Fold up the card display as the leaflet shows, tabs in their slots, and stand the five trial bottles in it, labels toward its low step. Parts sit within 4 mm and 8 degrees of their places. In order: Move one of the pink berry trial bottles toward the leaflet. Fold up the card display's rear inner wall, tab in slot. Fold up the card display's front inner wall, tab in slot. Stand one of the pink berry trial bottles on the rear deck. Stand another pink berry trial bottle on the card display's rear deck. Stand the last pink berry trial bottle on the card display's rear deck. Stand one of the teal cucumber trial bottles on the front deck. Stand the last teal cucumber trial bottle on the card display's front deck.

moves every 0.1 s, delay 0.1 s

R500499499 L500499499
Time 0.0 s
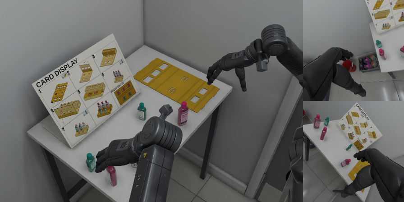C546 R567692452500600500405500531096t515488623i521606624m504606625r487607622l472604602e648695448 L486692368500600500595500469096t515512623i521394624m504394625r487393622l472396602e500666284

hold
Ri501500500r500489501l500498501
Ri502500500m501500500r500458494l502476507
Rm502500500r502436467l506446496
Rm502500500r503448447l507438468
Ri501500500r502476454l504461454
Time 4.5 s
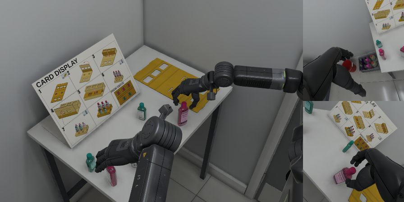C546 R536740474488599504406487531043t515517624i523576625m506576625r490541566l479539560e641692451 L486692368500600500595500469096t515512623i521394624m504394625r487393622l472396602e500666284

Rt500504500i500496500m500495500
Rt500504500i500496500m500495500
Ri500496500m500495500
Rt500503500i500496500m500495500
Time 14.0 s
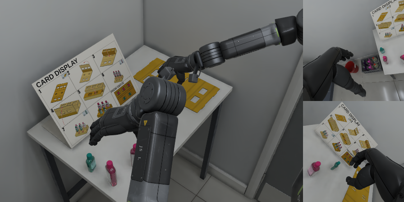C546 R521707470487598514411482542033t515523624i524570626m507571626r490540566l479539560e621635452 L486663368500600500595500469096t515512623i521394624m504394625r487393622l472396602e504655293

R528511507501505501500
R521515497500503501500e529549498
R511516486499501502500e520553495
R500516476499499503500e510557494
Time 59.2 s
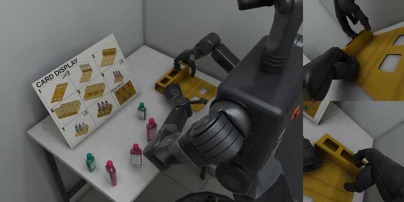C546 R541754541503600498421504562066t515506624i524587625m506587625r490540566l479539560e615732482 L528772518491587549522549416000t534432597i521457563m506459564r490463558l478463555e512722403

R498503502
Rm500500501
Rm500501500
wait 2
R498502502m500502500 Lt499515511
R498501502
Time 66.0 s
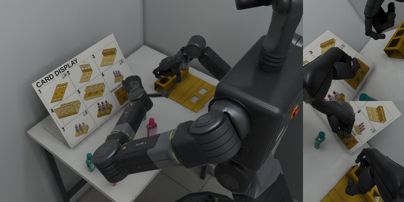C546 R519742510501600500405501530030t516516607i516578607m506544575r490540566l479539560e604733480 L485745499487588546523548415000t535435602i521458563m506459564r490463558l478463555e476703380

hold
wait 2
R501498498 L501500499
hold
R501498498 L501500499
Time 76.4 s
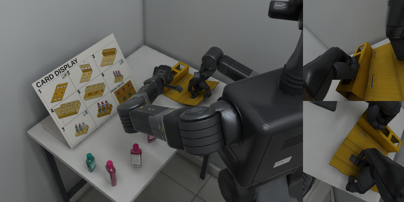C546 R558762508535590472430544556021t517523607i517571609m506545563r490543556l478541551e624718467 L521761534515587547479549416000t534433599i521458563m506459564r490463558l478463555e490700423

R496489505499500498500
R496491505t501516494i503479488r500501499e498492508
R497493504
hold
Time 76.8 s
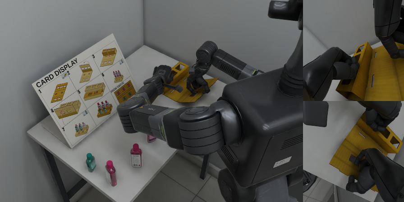C546 R557759509540586469433551554020t516523606i517572610m506545563r490543556l478541551e619714470 L521761534515587547479549416000t534433598i521458563m506459564r490463558l478463555e489700423

hold
Lt498514511
hold
Rt502515497i503482494
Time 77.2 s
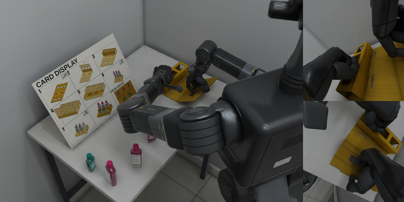C546 R557758509540586469433551554020t516523606i516572610m506545563r490543556l478541551e620713471 L521761534515587547479549416000t534433598i521458563m506459564r490463558l478463555e490701423

Rt503506506i502489503m500496510r500499500
Rt502494516i502512515m499506540r500499502l500500501
Rt500475517i504531513m499539559r500498506l500500503 Lt498514510
Rt497466510i506535508m500557551r500499506l501497504
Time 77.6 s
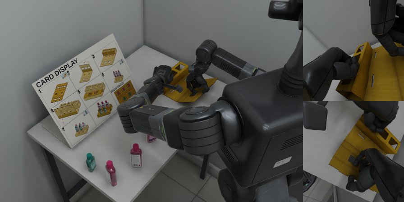C546 R557758509539587469432550554016t518524614i517570617m506540576r490542556l478541551e620713471 L521761534515587547479549416000t534433598i521458563m506459564r490463558l478463555e490701423

Rt498472502i504522500m501552525r500499504l500499504
Rt499486498i504506499m501528504r500500502 Lt498513511
Rt500494499i502501500m501515499r500500502l500500502
Rt500497499i501501500r500500502
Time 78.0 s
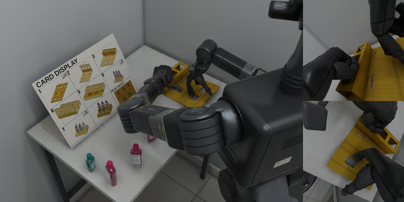C546 R557758509539587469432550554096t516491624i522605625m506598626r490541562l478540556e620713471 L521761534515587547479549416000t534433598i521458563m506459564r490463558l478463555e490701423

Rr500500502l501500502 Lt498513510
Rt500502500i500499500m500500499r500499503l501500503
R501501502501500503500t499505501i500497501m500497500r500499502
R503500503504500506500t499503501m500499500
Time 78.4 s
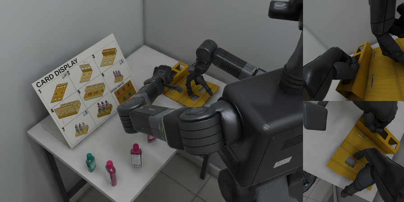C546 R557758509539587469432550554096t516488623i524605625m507606625r490541565l479540558e620713471 L521761534515587547479550416000t534432598i521458563m506459564r490463558l478463555e490701423

R505500504507500509500t500502501i500497501m500496501
R505500504508500510500t500502500i500499500m500499500
R505501503508500510500t500504500i500496500m500495500
R505501503508500510500t500504500i500496500m500496500
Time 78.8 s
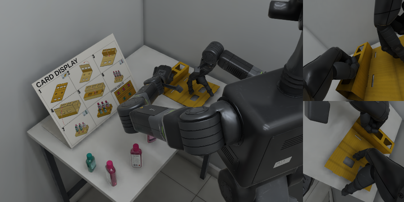C546 R558758510529593477427537558095t515492624i524601626m507603626r490540566l479539560e627717469 L521761534515587547479550416000t534432598i521458563m506459564r490463558l478463555e490701423

R506501503507500510500t500504500i500496500m500495500
R506501503507500510500t500504500i500496500m500495500
R506502502508500510500t500505500i500496500m500495500
R507503503508500509500i500496500m500495500
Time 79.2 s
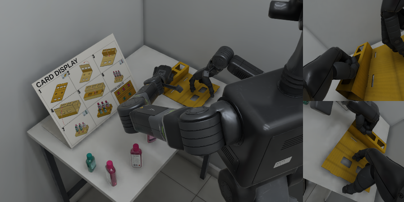C546 R559758511516598487423520561084t515498624i523596626m506597625r490540566l479539560e636721464 L521761534515587547479549416000t534432598i521458563m506459564r490463558l478463555e490701423

R507503502508500509500t500505500i500496500m500495500 Lt498512510
R507503502508500510500t500501500i500499500m499500500
R507504502507500510500t500510501i500497501m500496500r500500499l500500499
R507504502507500510500t500503500i500499500m500497500r501500500l500499500
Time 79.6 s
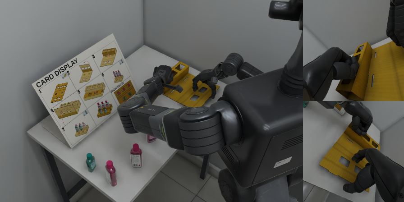C546 R562759511502600499422503562074t515503624i523592626m506592625r490540566l479539560e645725458 L521761534515587547479549416000t534432598i521458563m506459564r490463558l478463555e490701423

R507504502508500510500t500504500i500497500m500495500r501500500
R507505501508500510500t500502499i500494499m500495500r500500501
R505505502506500508500t500503500i500492500m500495500r499500500
R502506502504500505500t500504500i500497500m500495500
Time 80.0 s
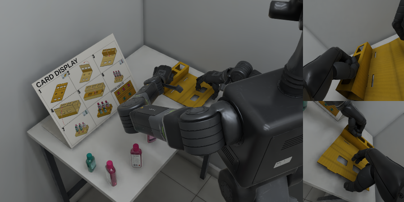C546 R564760512488599510423485561065t515508625i523588626m506588625r491540566l479539560e653727451 L521761534514587547479550416000t534432598i521458563m506459564r490463558l478463555e490701423

R500506502503500503500t500504500i500495500m500495500
R500507502502500502500t500505500i500498500m500497500l500501499
R500507502502500503500t501514499i500493500m500494499r500500497l501501498
R500506502t500503500i500497500m500497500r501500500l501500500
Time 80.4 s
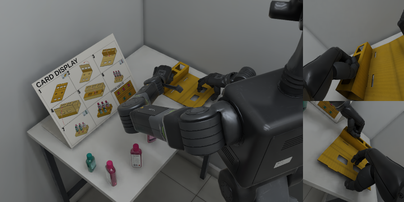C546 R565762512482597515424477560054t515512624i523582626m506582625r490540566l479539560e656728448 L521761534515587547479550416000t534432598i521458563m506459564r490463558l478463555e490701423

R496505504501500502500t500507499i500495499m500495499r501500500
R491503508t499495500i500500499m500500501r500500502l500500501
R489497510i500501500
R490488510m500501500
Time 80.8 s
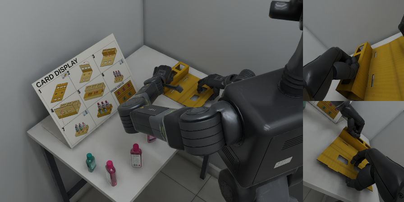C546 R564764513480597516424474560043t515519624i523577625m506577625r491540565l479539559e655728447 L521761534514587547479549416000t534432598i521458563m506459564r490463558l478463555e490701423

R490482509
R490480509t500502500m500499500 Lt499512510
R490480510t500507500i500498500m500498500
R489482511t501514500i500496500m500496500r500500498l500500499
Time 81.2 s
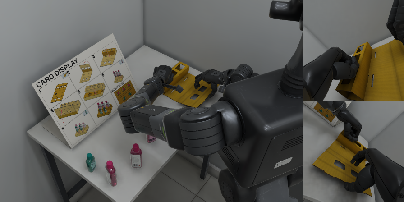C546 R561759515480597516424474560057t515507624i523579625m506578625r490540566l479539560e652727451 L521761534514587547479549416000t534432598i521458563m506459564r490463558l478463555e490701423

R488483511m500497499r500500497l500500498
R487484511t500516500
R488486510r500501498l500500498
R491491508501500502500 L499518499
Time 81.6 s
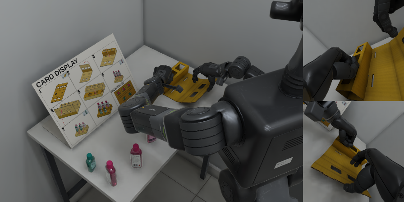C546 R557751518480597516424475560057t515503624i523575625m506574625r490540564l479539558e648726455 L521761534514587547479549416000t534432598i521458563m506459564r490463558l478463555e490701423

R493494506r500501499
R494496505502500502500 L499519499
R494495505502500502500r500500499
R495496505t501517500m500499500l501501499 Lt499513510
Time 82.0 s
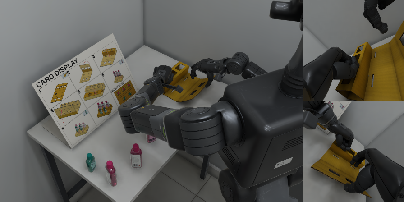C546 R555747520479596517424473560056t514504624i523575625m506574624r490541563l478539557e646725457 L521761534514587547479550416000t534432598i521458563m506459564r490463558l478463555e490701423

R496497505501500502500t501518500i500499500r500500498
R497499503t501515499r500500499
R499501502t501511499i500500499m500501500
R500502501m500501500
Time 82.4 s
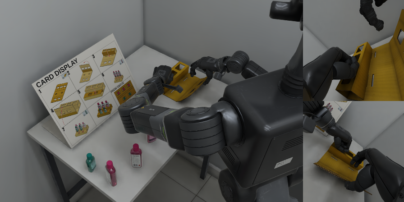C546 R554745520478596518425472560048t514511624i523574625m506574624r490541561l479540556e646725457 L521761534514587547479550416000t534432598i521458563m506459564r490463558l478463555e490701423

R500501501t501507500i500501500
R500500501t501508500i500500501m500499500
R500500501t501511500i500497500m500496500
Rt501509500 Lt498514510
